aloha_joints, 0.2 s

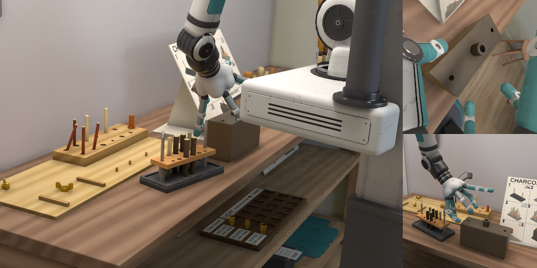R joints 0 34 128 -82 45 -116, 484 -177 154, 13 -70 -71, -98 -18 1, 102, tips 0 -59 147, 113 -37 129, 34 48 147, -35 47 146, -110 -36 132. Torso joints 745. Base. Camera -531 1188 580, 60 -75 -29, -77 -64 6
[0.007, 0.588, 2.235, -1.433, 0.777, -2.031, 0.64, 0.000, -0.059, 0.147, 0.113, -0.037, 0.129, 0.034, 0.048, 0.147, -0.035, 0.047, 0.146, -0.110, -0.036, 0.132, 0.745, 0.000, 0.000, 0.000]

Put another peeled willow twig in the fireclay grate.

[0.031, 0.633, 2.221, -1.495, 0.765, -1.978, 0.65, 0.000, -0.060, 0.147, 0.113, -0.036, 0.129, 0.035, 0.048, 0.147, -0.035, 0.048, 0.146, -0.114, -0.037, 0.128, 0.745, 0.000, 0.000, 0.000]
